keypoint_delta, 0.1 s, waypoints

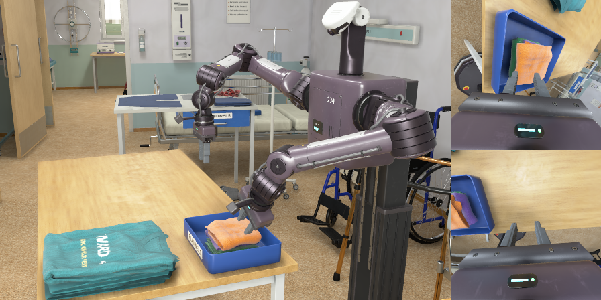R -71 487 1646, 0 100 0, -35 0 94, 36. L 58 563 1262, -24 77 59, -41 -63 66, 33. Base. Camera 1530, 0 27 96, 100 0 0

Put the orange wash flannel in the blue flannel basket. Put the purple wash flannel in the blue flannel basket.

R500500502499500497499501497 L495485507500518482512510482 B500501500
